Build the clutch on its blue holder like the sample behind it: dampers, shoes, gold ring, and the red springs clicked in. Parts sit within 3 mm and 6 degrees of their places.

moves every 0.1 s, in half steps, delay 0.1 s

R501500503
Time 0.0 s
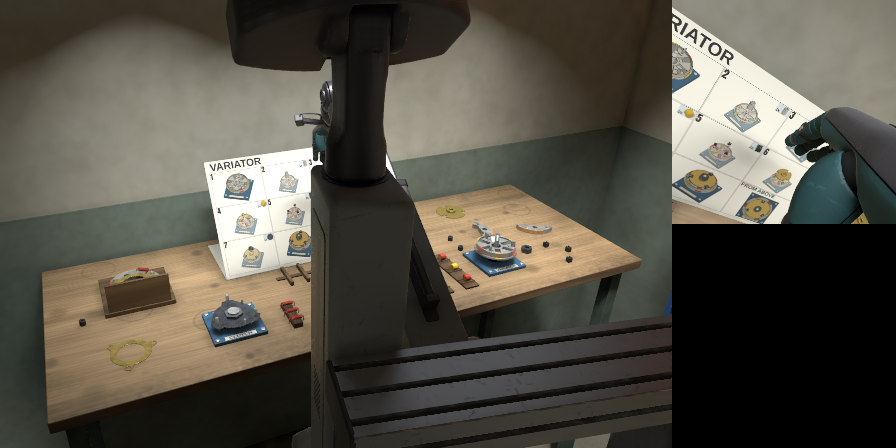C527 R495631588500600500479500598093t515490622i521603619m504605623r487605619l472601598e510592540

R501496503
R502486501e500484500
R502470501e499468497
R501458503e498456499
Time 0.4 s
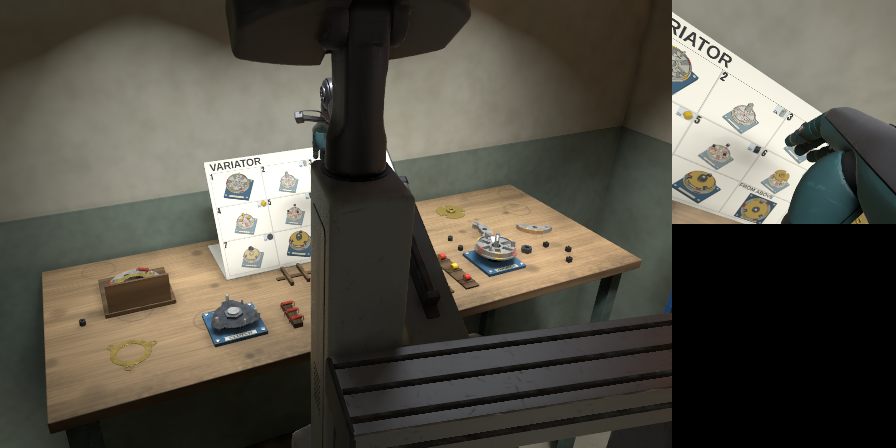C527 R495627588500600500479500598093t515490622i521603619m504605623r487605619l472601598e510588540

R501450503e497450501
R500442500e500444500
R502446501e500448500
R501456503e499456502
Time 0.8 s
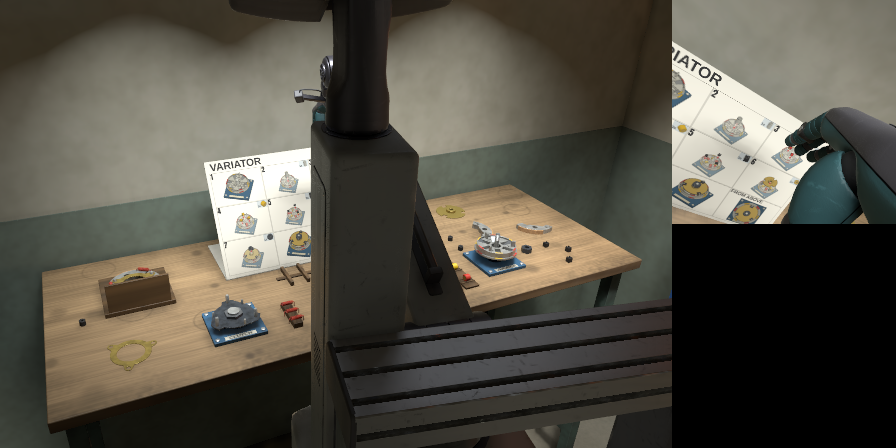C527 R495615588500600500479500598093t515490622i521603619m504605623r487605619l472601598e510577540

R501458503e499458502
R502456501e500456500
R502458501e500458500
R501462503e497462501
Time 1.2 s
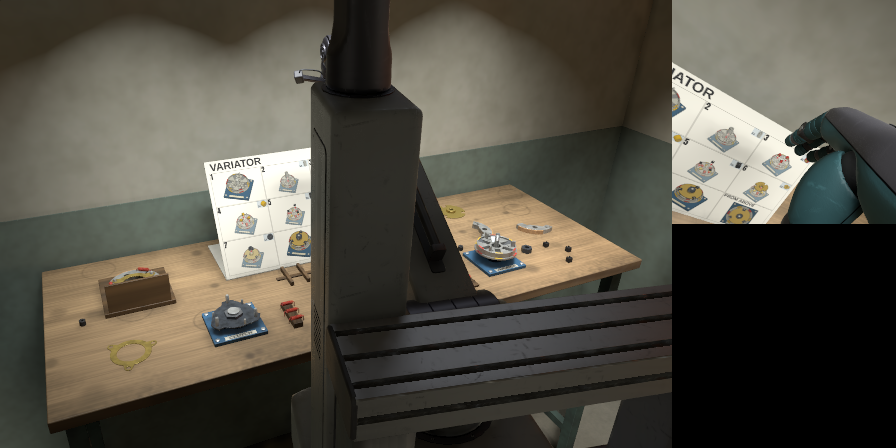C527 R495606588500600500479500598093t515490622i521603619m504605623r487605619l472601598e510567540

R501472503e500470500
R502486501
hold
hold
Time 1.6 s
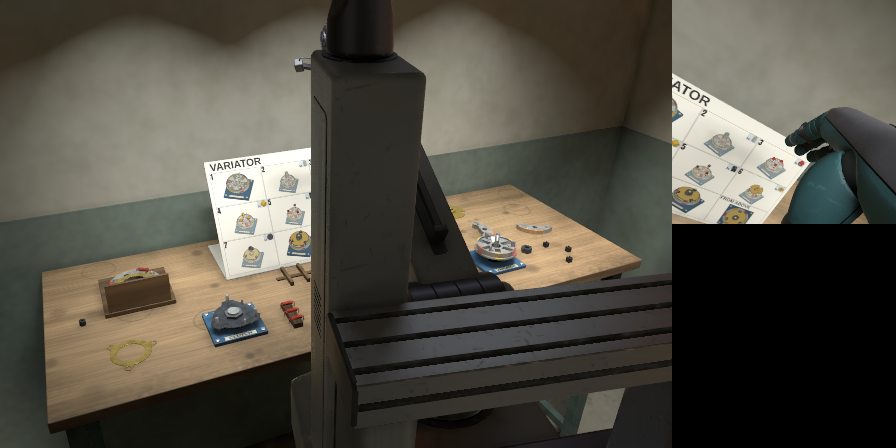C527 R495602588500600500479500598093t515490622i521603619m504605623r487605619l472601598e510563540

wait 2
R501500503
Ri499500500m500491501r500497501
Ri497500500m500472498r500478503l501490505
Ri495500500m501447483r501450493l503466506
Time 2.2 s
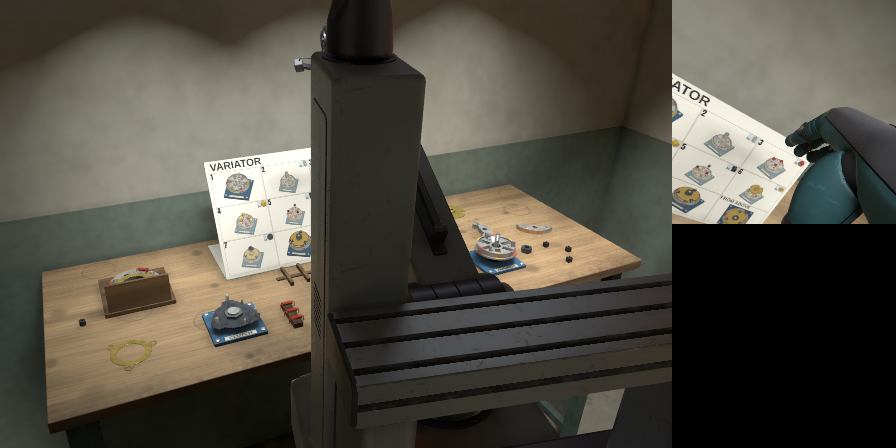C527 R495602588500600500479500598093t515490622i520603619m504594624r487599621l472599600e510563540

Rm502444468r503435467l507442491
Ri497500500m502462468r503452460l508446473
Rr502479469l506465468
Rm501495491r501494485
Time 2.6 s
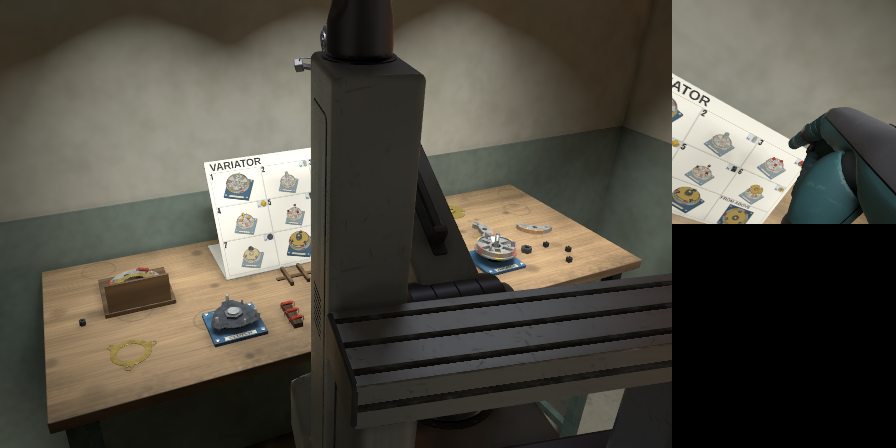C527 R495602588500600500479500598065t515490622i516603619m506538591r490534585l479536581e510563540

Rm500498496r501497493l502498492
R496504499t500503500i500498501l501499496
R478514489500496500500t500506500i500495502
R455528477500494500500t500509500i500492502
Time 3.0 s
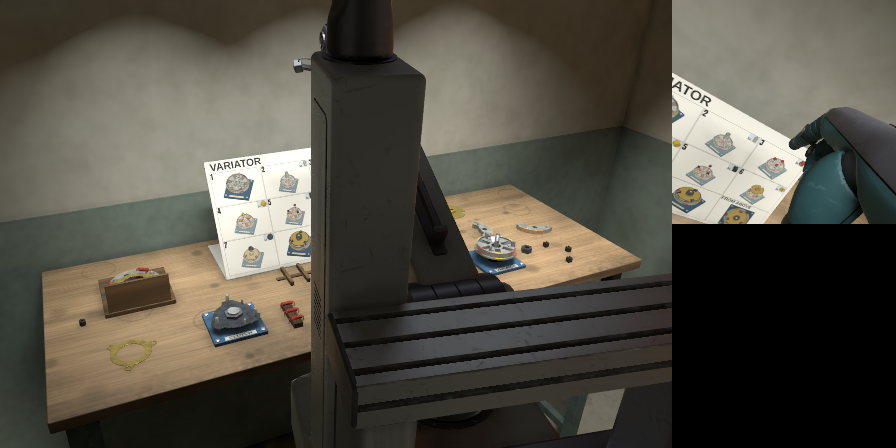C527 R493603587500600500478500598060t515493622i515601619m506536587r491531579l481532571e508564539

R432544464500490500500t500510500i500491503r500500499
R416554454500488500500t500511500i500491502
R407560450500486500500t500511500i500493502
R401564448499486502500t500511500i500492501
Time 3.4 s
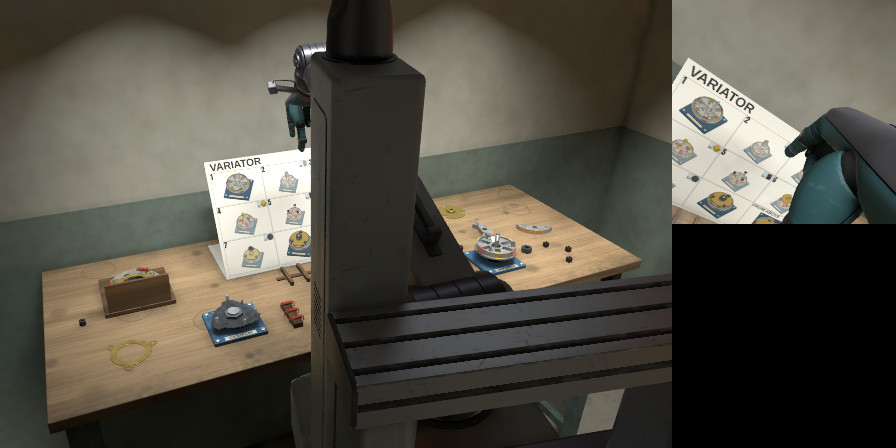C527 R474615577501600501469500595042t515506622i516590622m506536587r491531578l481532571e495575531

R403564448499486502500t500508500i500491501
R401564448499486502500t500506500i499489501
R401566448499486502500t500504500i499489500
R401566448497486501500t500504500i500489500
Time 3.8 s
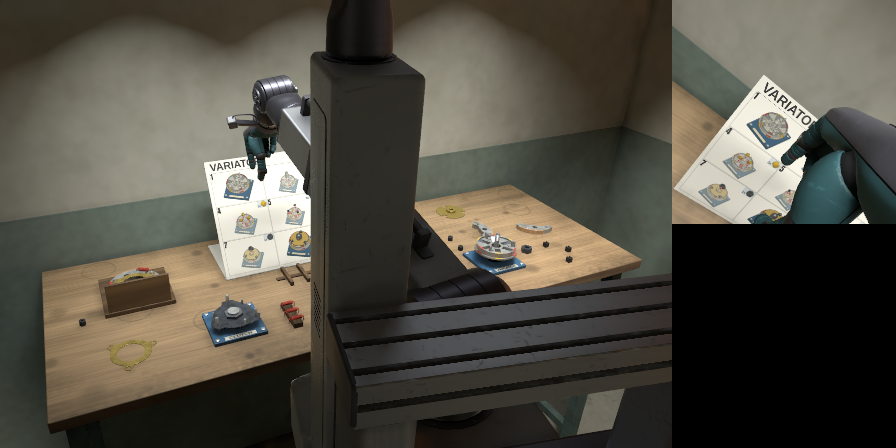C527 R452630565501600501460500591027t515515622i515578623m506536587r491531578l481532571e479587521

R403564448497486501500t500505500i500493500
R403562448499484502500t500507500i500494500
R401564448499484502500t500507500i500495500
R401564448499486502500t500507500
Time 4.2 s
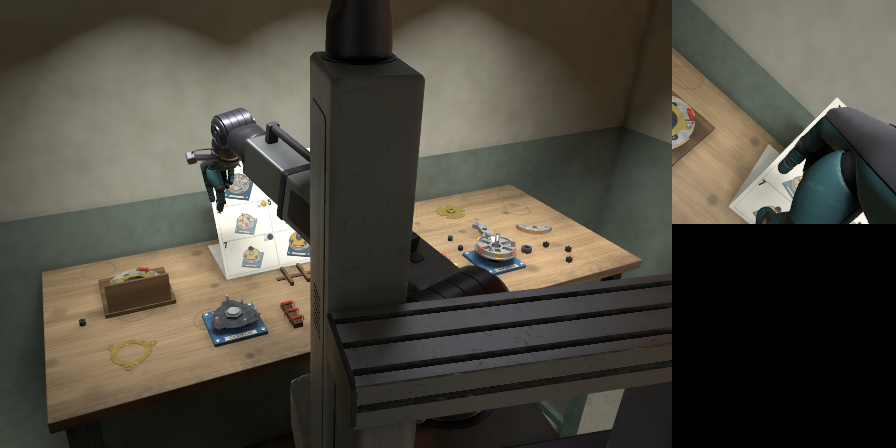C527 R430644553501600500449500586016t515522622i515569623m506536587r491531578l481532571e463599513

R401564448499486502500t500504500
R401564448499486502500t500505500i500499500
R401564448499486502500t500504498i500495499m500500499r500500499l501500499
R403564448499486502500t500502500i499500500m500501500l501501500
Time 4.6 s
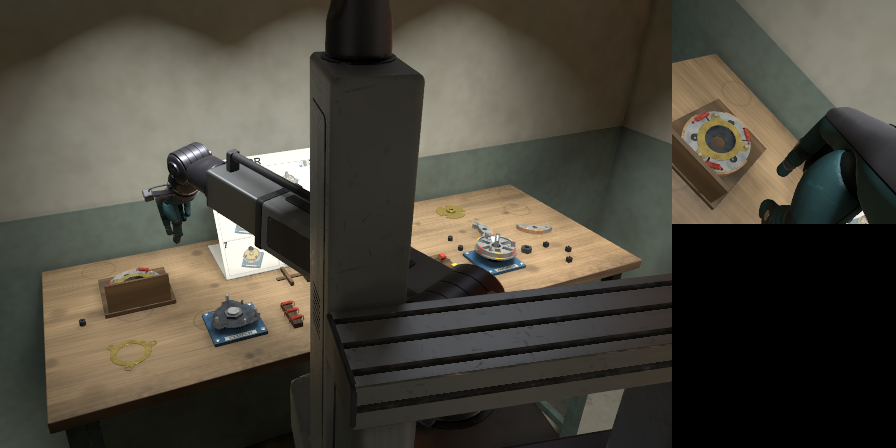C527 R407659541501600500440500580008t515528622i515566623m506536586r491531578l481532571e445611505

R403564448499486502500i500501500
R401564450499486502500m500500501
R401564450499486502500
R402562450499486502500
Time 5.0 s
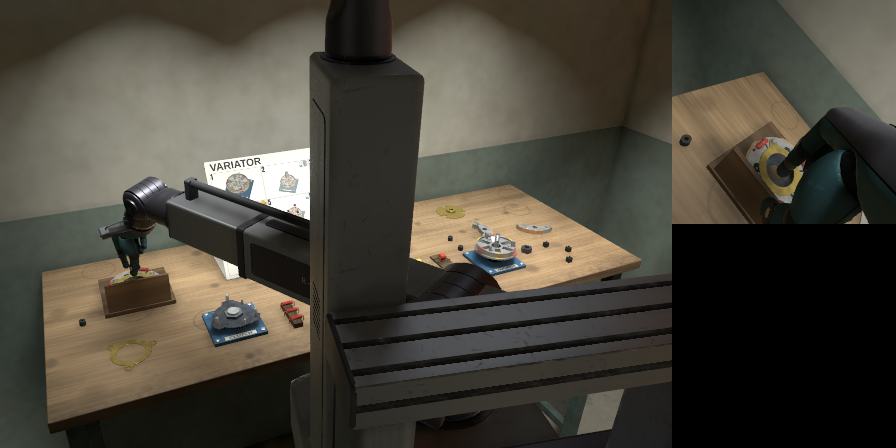C527 R385673529500600500432500573009t515528622i515567623m506537587r491531578l482532570e427623497

R408558452499486502500
R421552458499488502500
R442538471499492502500
R461524484499494502500
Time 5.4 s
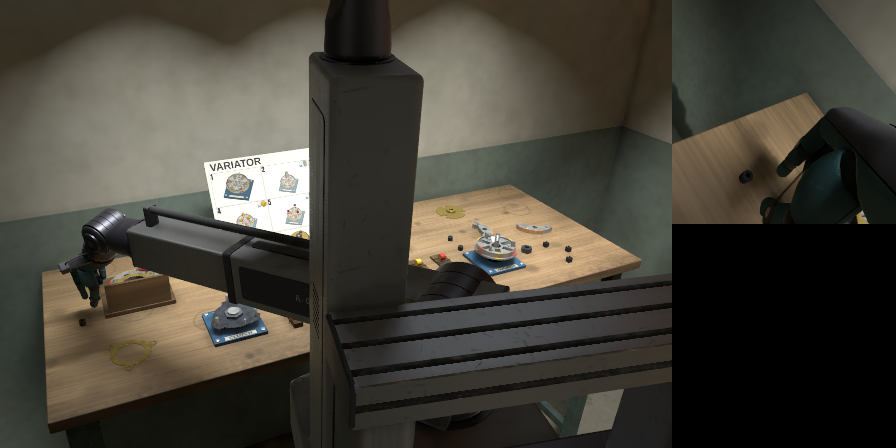C527 R367685519500600500426500567009t515528622i515567623m506536587r491531578l482532570e412633491

R483508495
hold
hold
hold
R501500503
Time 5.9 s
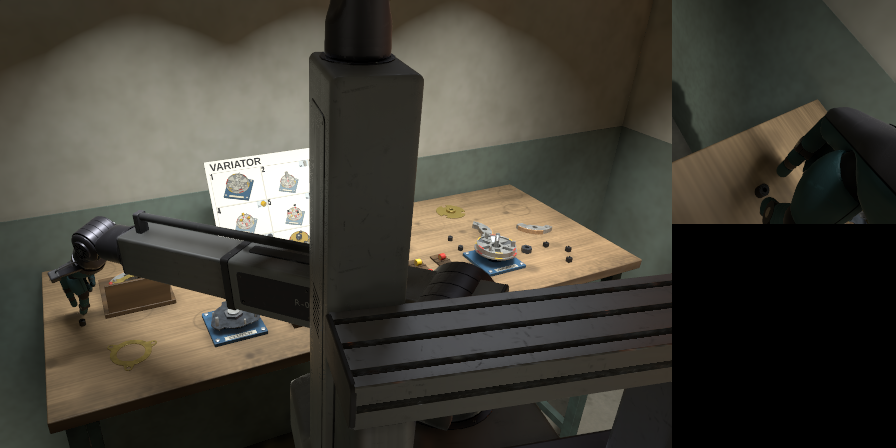C527 R365686518500600500425500566009t515528622i515567623m506536587r491531578l482532570e410634491

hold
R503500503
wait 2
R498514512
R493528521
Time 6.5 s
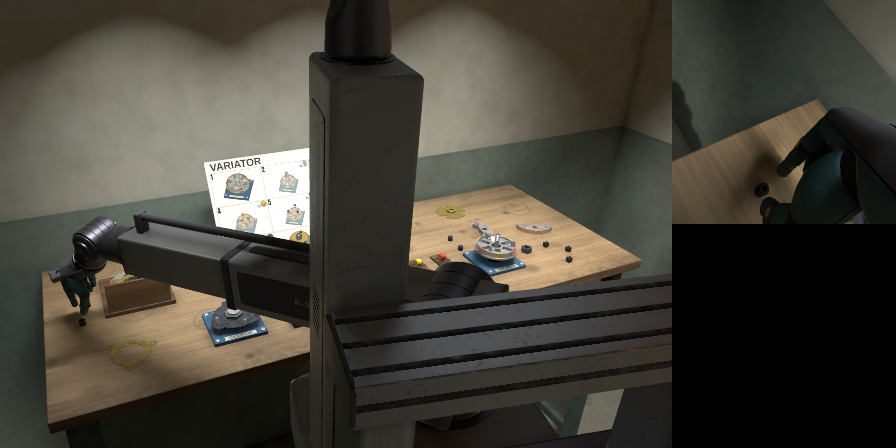C527 R365687518500600500425500566009t515528622i515567623m506536587r491531578l482532570e410636492

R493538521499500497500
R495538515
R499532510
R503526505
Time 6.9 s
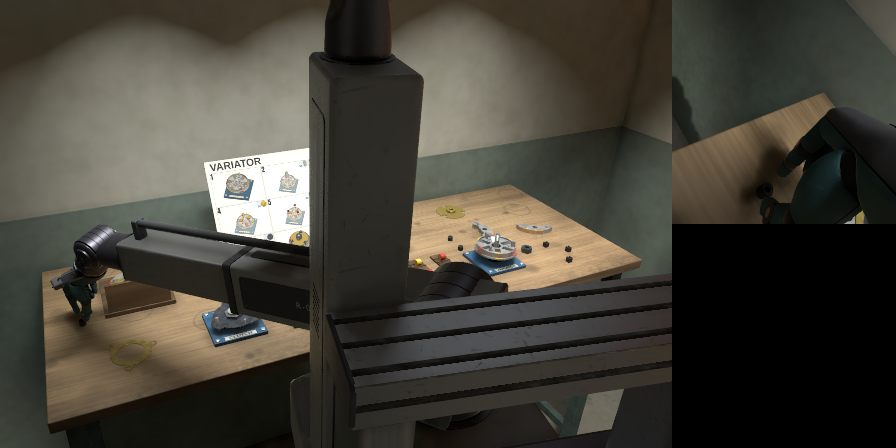C527 R363695522501600500425501566009t515528622i515567623m506536587r491531578l482532570e408642495

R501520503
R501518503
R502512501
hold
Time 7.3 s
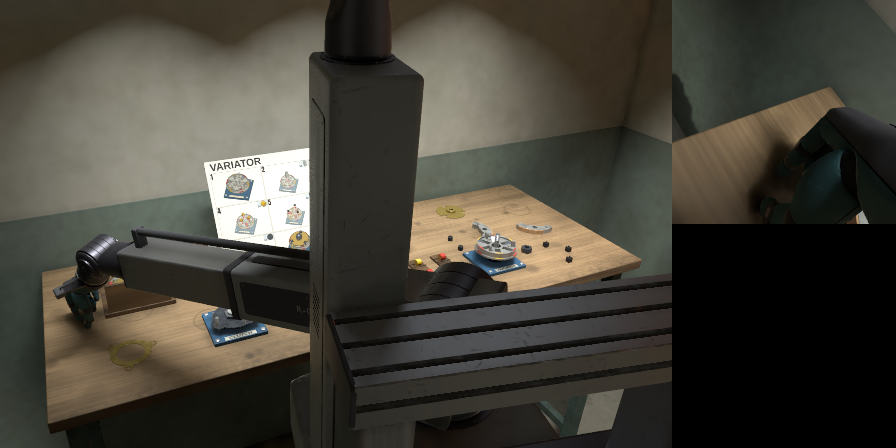C527 R363699522501600500425501566008t515528622i515567623m506536587r491531578l482532570e408645495

hold
hold
R501494503
R501480503
R501466503
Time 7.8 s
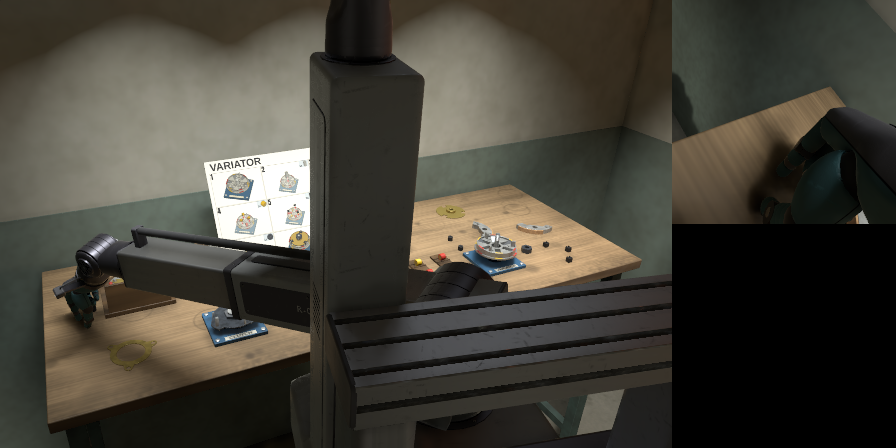C527 R363697522501600500425501566008t515528622i515567623m506536587r491531578l482532570e408643495

R501460503
R501464503
R501470503
R501482503
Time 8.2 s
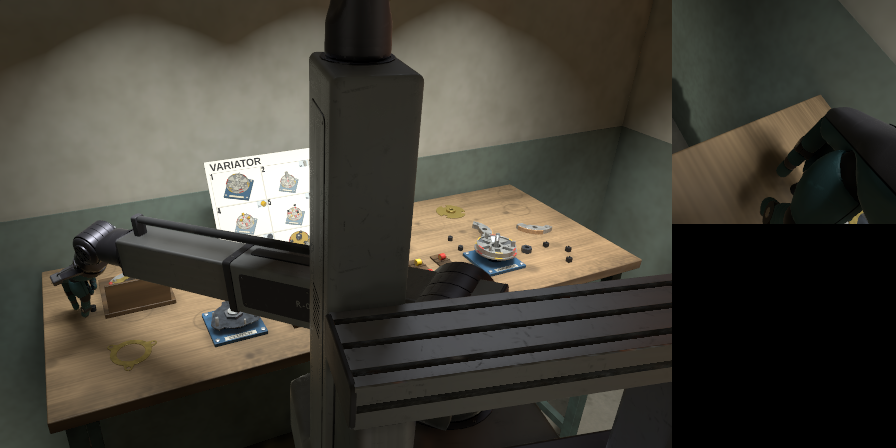C527 R363689522501600500425501566008t515528622i515567623m506536587r491531578l482532570e408637495

hold
hold
R507476504500498500500
R515450507500496500500
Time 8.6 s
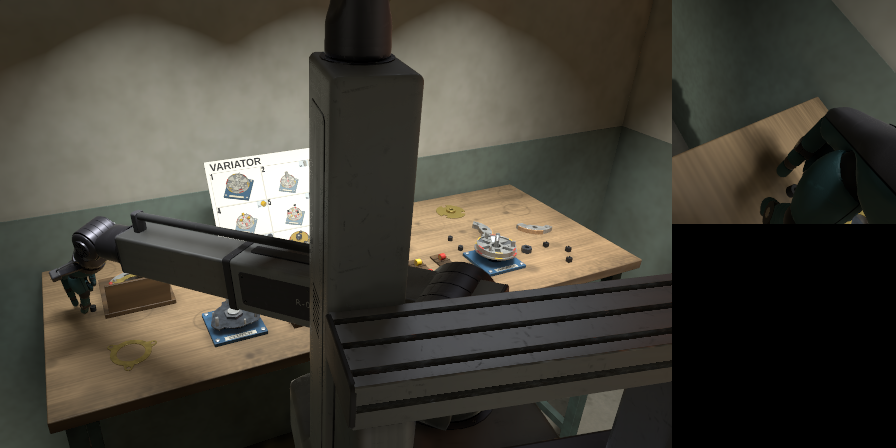C527 R363687523501600500425501566008t515528622i515567623m506536587r491531578l482532570e408635495

R539436516500492500500
R565436527499488502500
R589456537499484502500
R606480544500480500500
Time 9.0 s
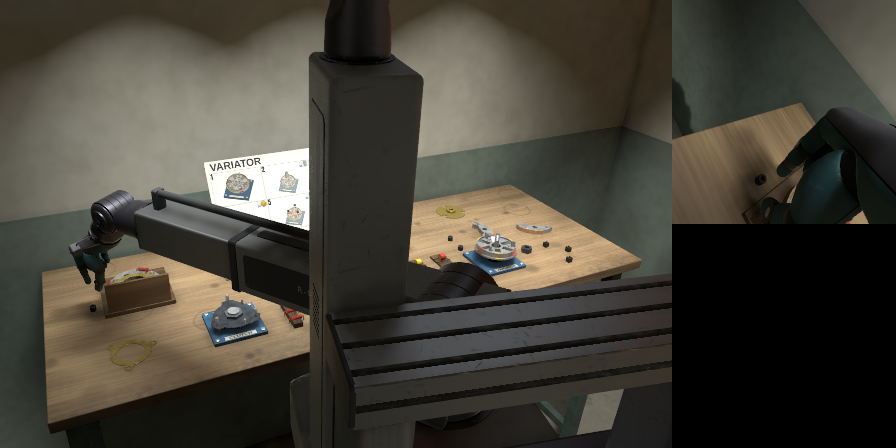C527 R377674528500600500419500559008t515528622i515567623m506536587r491531578l482532570e423624501

R615494549500478500500
R618500552500476500500
R620500553501476498500
R620500551499476497500
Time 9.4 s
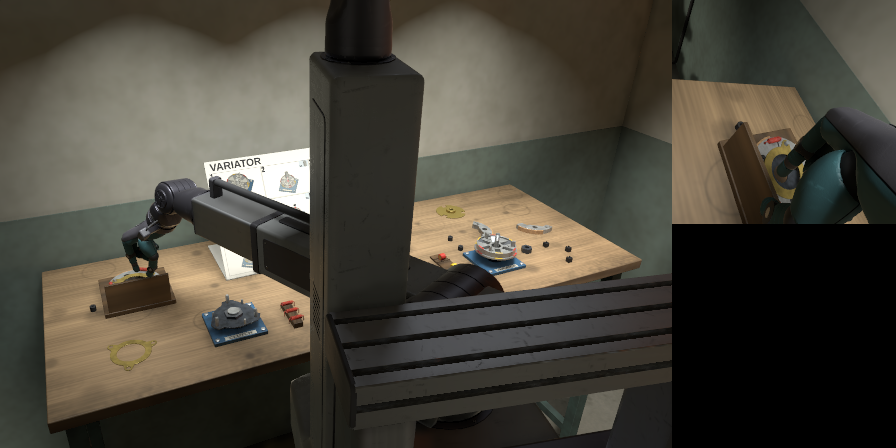C527 R402674538500600501410500544008t515528622i515567623m506536587r491531578l482532570e447624512

R622502551498476499500
R622504551500476500500
R620508551501478498500
R618510550501478498500
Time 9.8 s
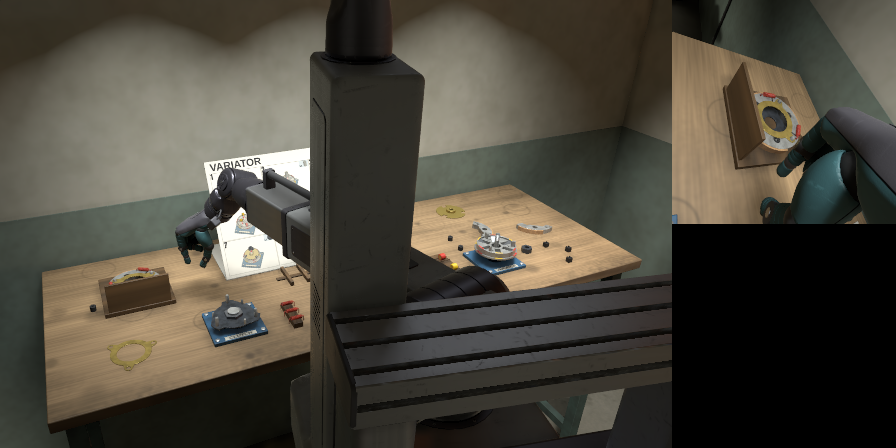C527 R429675549499600500404499527008t515528622i515567623m506536587r491531578l482532570e472624525

R618512550501476498500
R620514551499476497500
R620516553499476497500
R618516552501476498500
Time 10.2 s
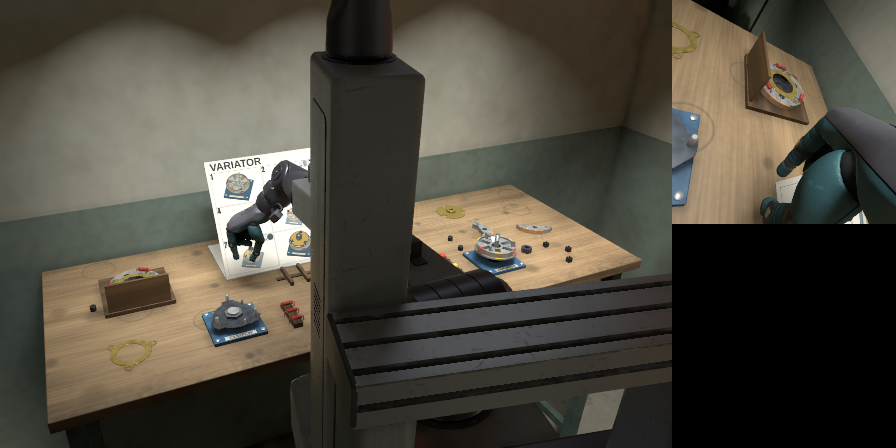C527 R456677560500600500400499508008t515528622i515567623m506536587r491531578l482532570e494627538

R618516550500478500500
R620516551499478497500
R620516551499476497500
R618516550499476497500
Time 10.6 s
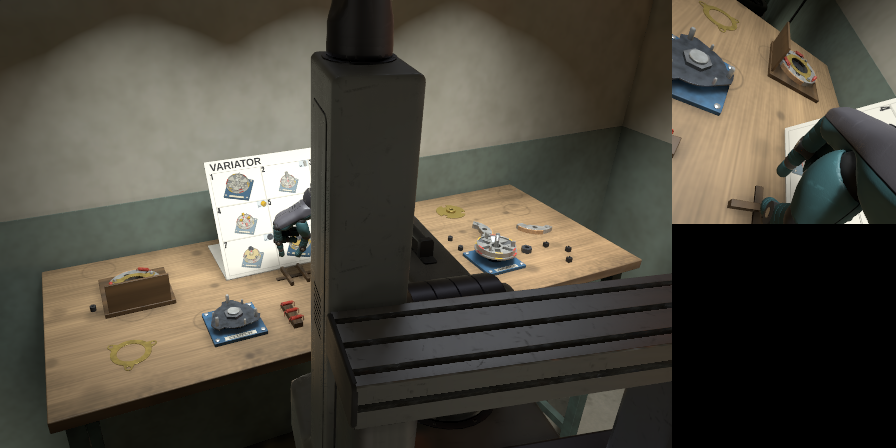C527 R482681570499600500400499490008t515528622i515567623m506536587r491531578l482532570e515630553

R618516550499476497500
R618516552501476498500
R620518553501476498500
R618518550499478497500
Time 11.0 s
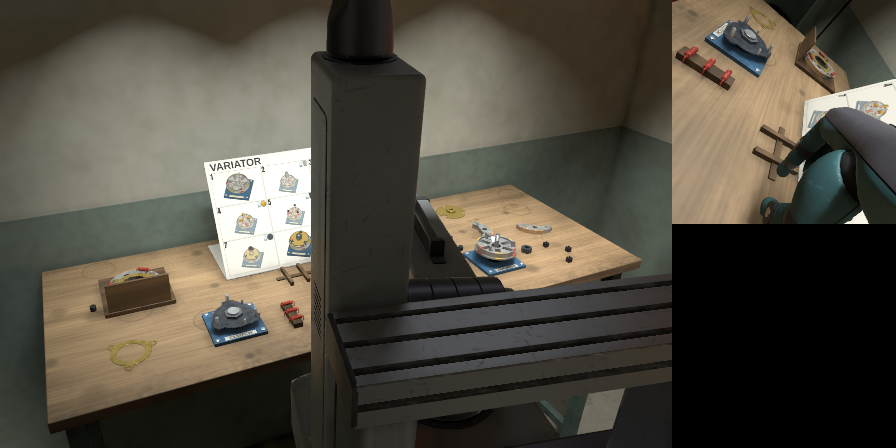C527 R508684581498600501404498472008t515528622i515567623m506536587r491531578l482532570e536633568

R620516553499478496500
R616516551499476496500
R609516547499478497500
R598514542499480497500
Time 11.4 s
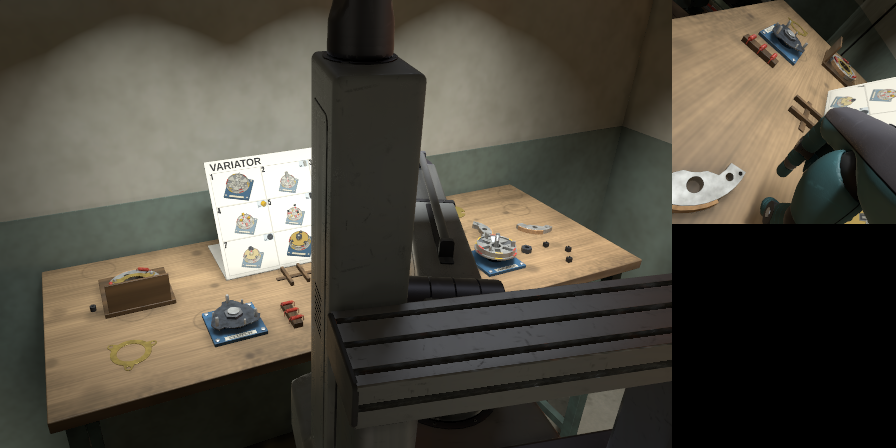C527 R534687592498600500410498456008t515528622i515567623m506536587r491531578l482532570e556636583

R576512532501484498500
R551510525501490498500
R525506512
hold
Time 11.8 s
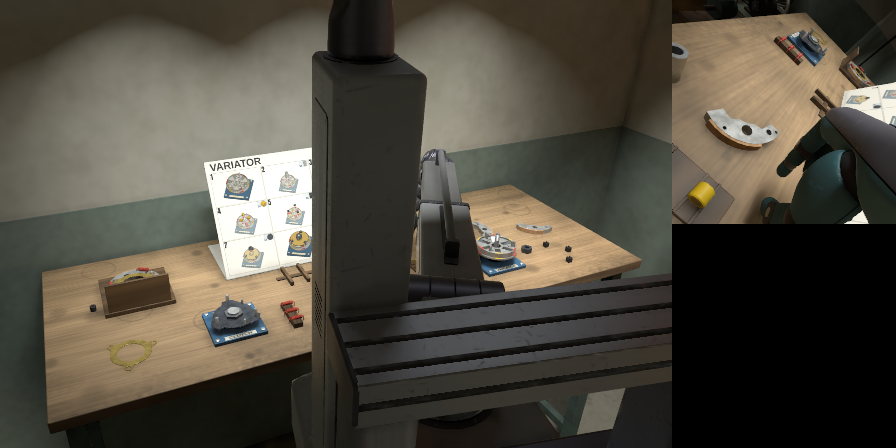C527 R547689597499600500414499449008t515528622i515567623m506536587r491531578l482532570e565638590

hold
hold
R499500502
hold
B501497500
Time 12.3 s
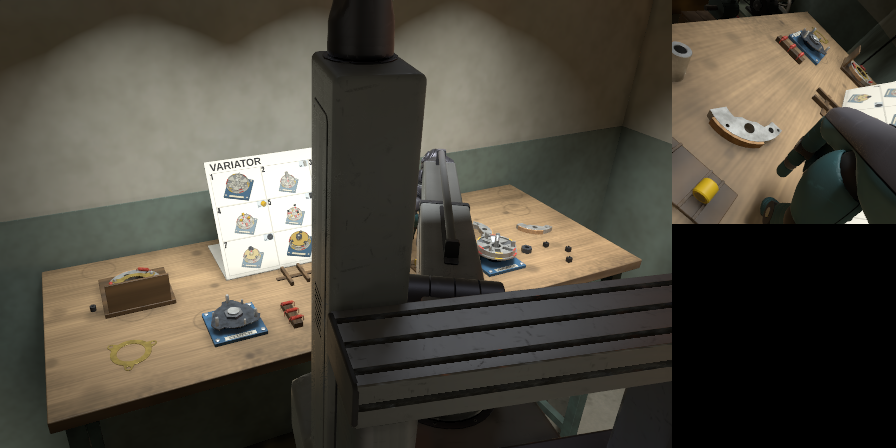C527 R547689597499600500414499449008t515528622i515567623m506536587r491531578l482532570e565638590

B503487500
B506473500
B508461500
B510451499
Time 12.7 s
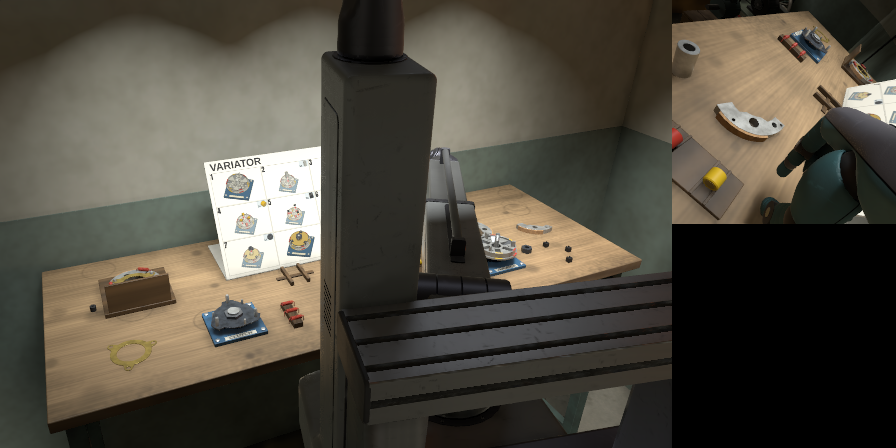C527 R554689600500600500414500449008t515528622i515567623m506536587r491531578l482533570e575638594

B511445499
B512443500
B512446500
B511451499
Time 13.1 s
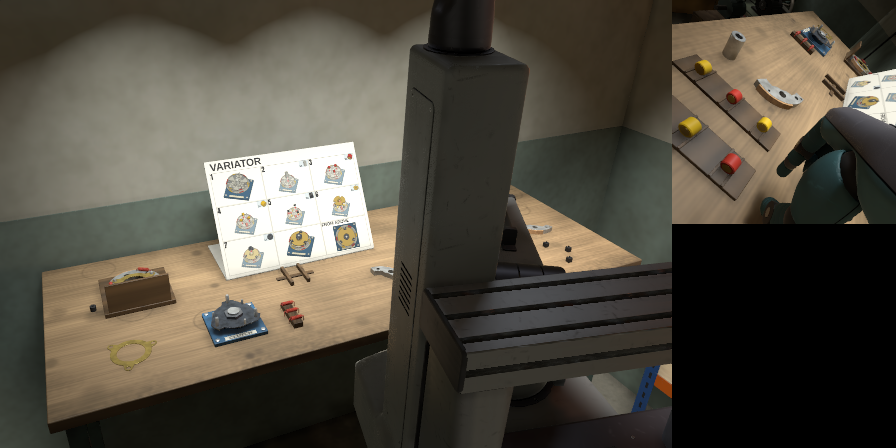C527 R577689611499600500414499449008t515528622i515567623m506536587r491531578l482533570e598638605

B508460499
B506472500
B503486500
hold
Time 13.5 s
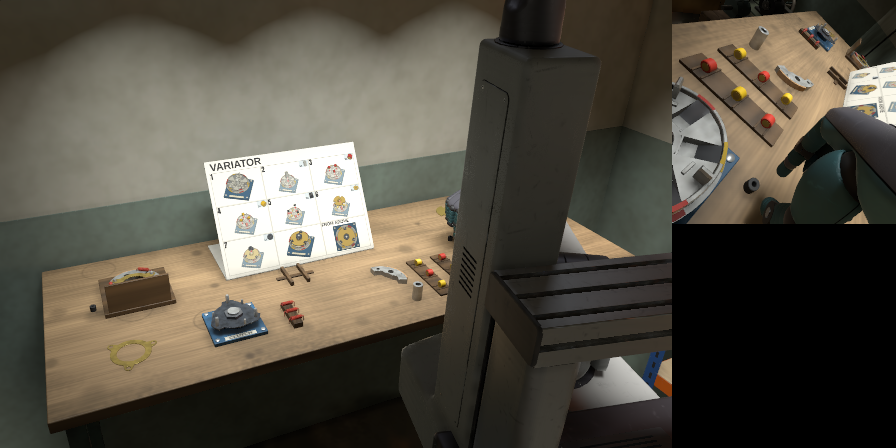C527 R592689617499600500414499450008t515528622i515567623m506536587r491531578l482533570e611638610

hold
hold
hold
hold
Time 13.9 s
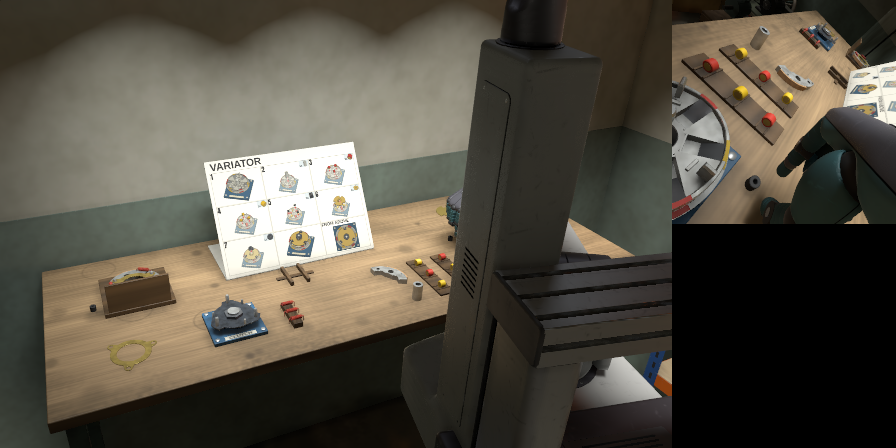C527 R592689617499600500414499450008t515528622i515567623m506536587r491531578l482533570e611638610

hold
hold
R495514488
R493530477
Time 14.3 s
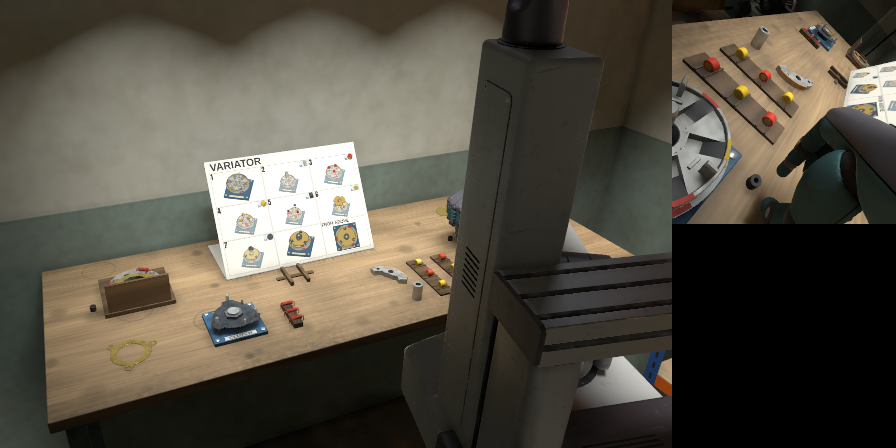C527 R592691616499600500414499450008t515528622i515567623m506536587r491531578l482533570e610639609

R495534482501498498500
R498530493
R501528498
R502524501
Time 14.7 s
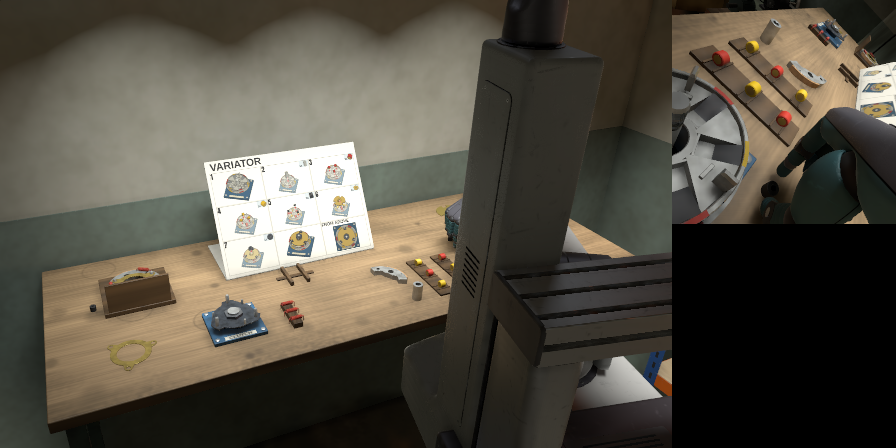C527 R591698613500600500414500449008t515528622i515567623m506536587r491531578l482533570e609645606

hold
R500506500
hold
hold
R499502502
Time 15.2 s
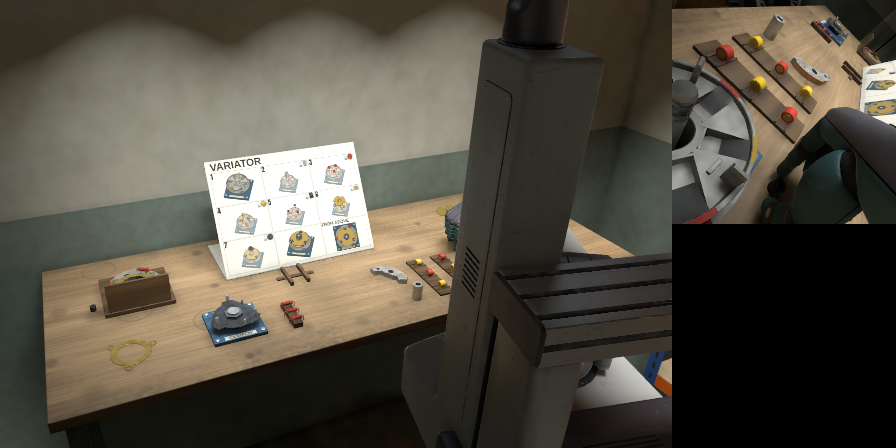C527 R591699613501600501414501449008t515528622i515567623m506536587r491531578l482533570e609645606

R499500504t500502500i500501500
Rt500505500i500498500
R499500502
Rt500505500
R500500500t500505500i500497500
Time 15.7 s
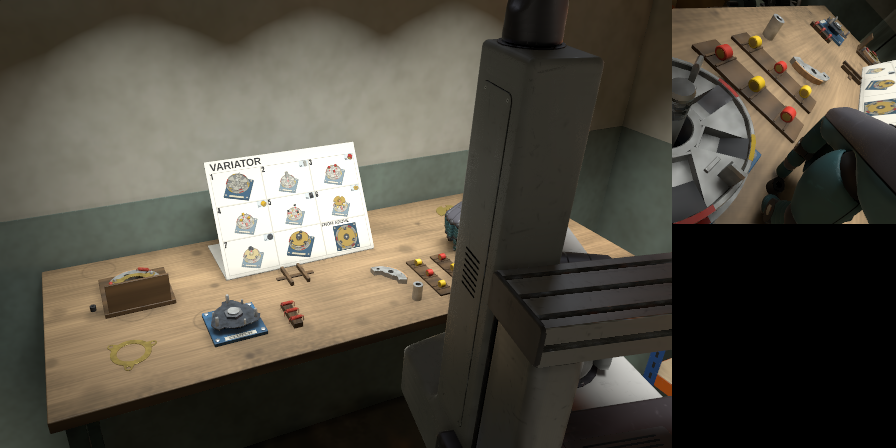C527 R591698614500600500414500449004t515532622i515565623m506536587r491531578l482533570e609645607

Rt500505500i501496499
Rt500504500i501495499
Rt500505500i500498500
Rt500504498i499502500m500500499
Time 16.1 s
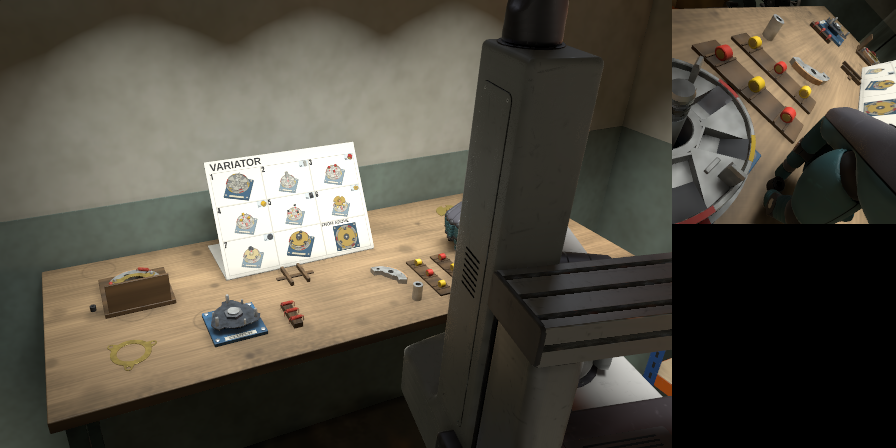C527 R591698614500600500414500449000t515535623i516562622m506536587r491531578l482533570e609645607

Rt501509496i501496499m500499496r500499497l501499497
Rt501513494i502488497m500498496r500499496l502499496
Rt501511495i502486496m500498496r500499496
R500496500t501510496i502487497m501498496r500499496l502500496
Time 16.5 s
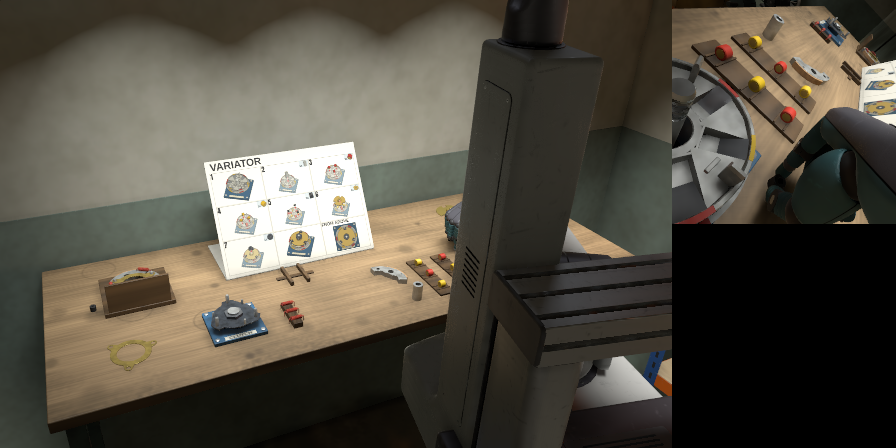C527 R591698614500600500414500449000t516539621i516563622m506535584r492531575l482532567e609645607

R500476500m501498496r500499496l501499496
R494450498m500499496r500499496l501499496
R480428490t501512496i501487497m500499496r500499496l501499496
R462416480498502499500t501514495i501486496m500499496r500499496l501500496
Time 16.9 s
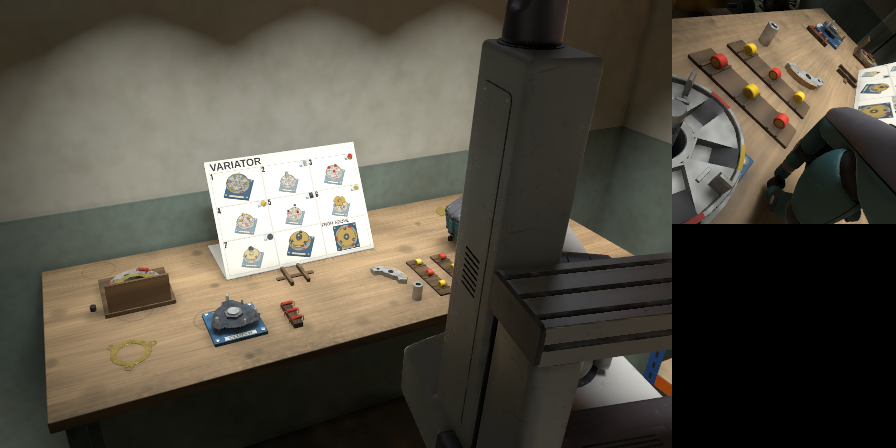C527 R590691613500600500414500449000t515539621i516561622m507534580r492529571l483530562e607636605

R441430467i502486496m500499496r500499496
R421456457499502502500m500499496r500499496l500500498
R403478449m500499496r500500496l500500498
R392494443500504500500m500499496
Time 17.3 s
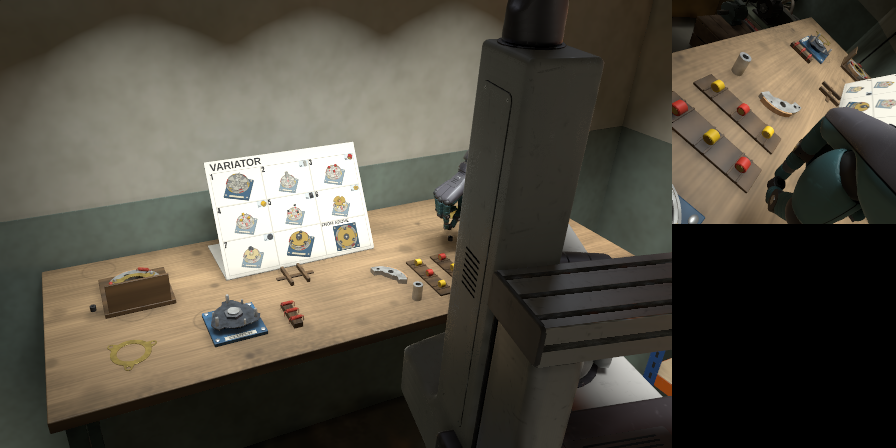C527 R575678605500600500413500450000t515539622i516561622m507532575r492528567l483530558e593627596

R389500440
R388500438499504502500m500500497r500500497
R387500438
R387502438499504502500
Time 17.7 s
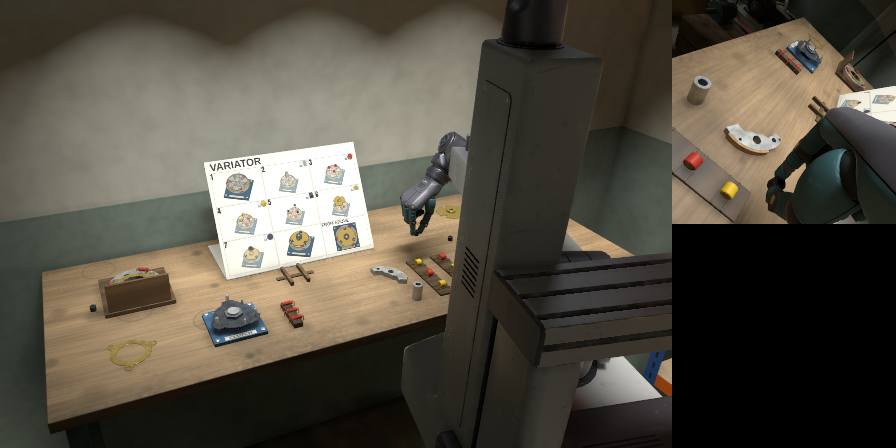C527 R550677591501600501412501453000t515539622i516561622m507532571r492528565l483530557e572626581

R387502440
R389500440499504502500
R389500440
R387500440499502502500
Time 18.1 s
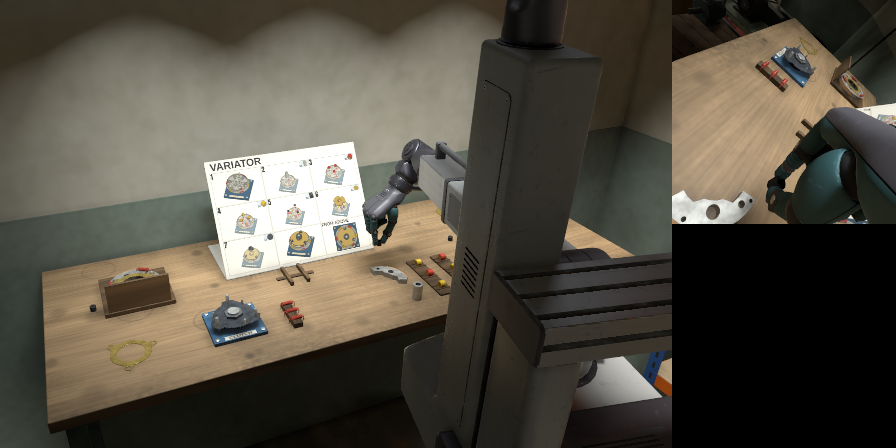C527 R525677577501600500411501455000t515539622i516561622m507532570r492528564l483530557e551626568

R387500439499504502500
R388500438
R389500438499504502500
R389500440
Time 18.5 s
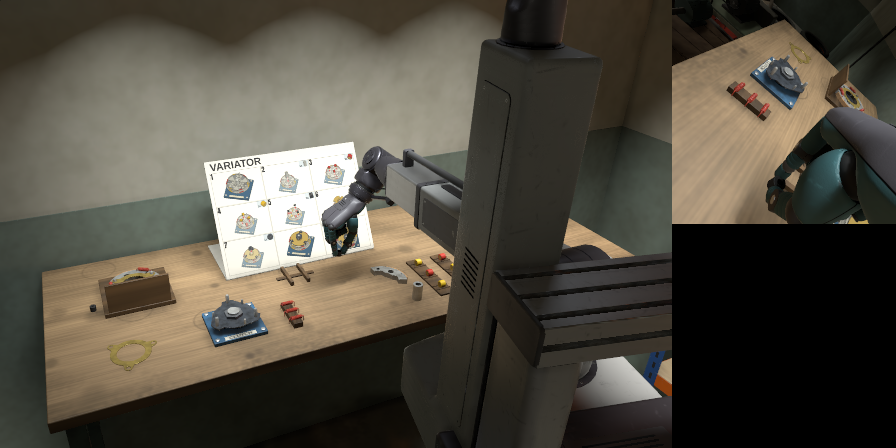C527 R500677563501600500410501457000t515539621i516561622m507532570r492528564l483530557e531626554

R388500442499504502500
R386500441
R387500439499504504500
R389500440
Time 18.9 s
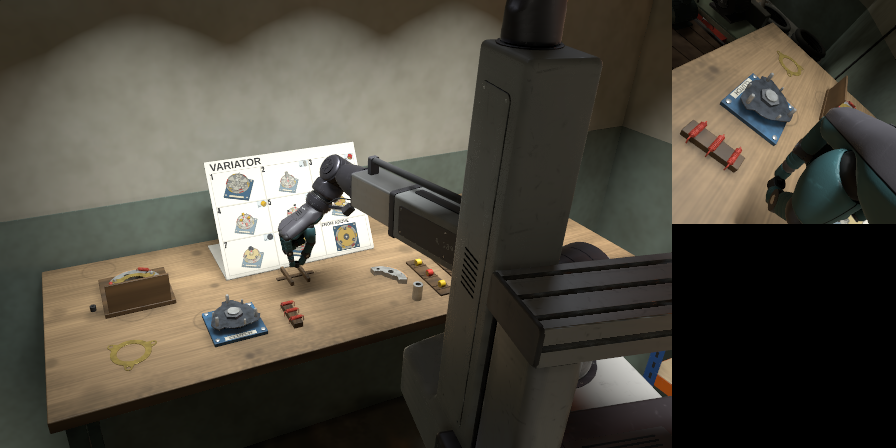C527 R475677550501600500409501459000t515539622i516561622m507532570r492528564l483530557e510626543

R398508445499502502500
R408516452499502502500
R435524467499502502500
R462528482t503514495l501501500
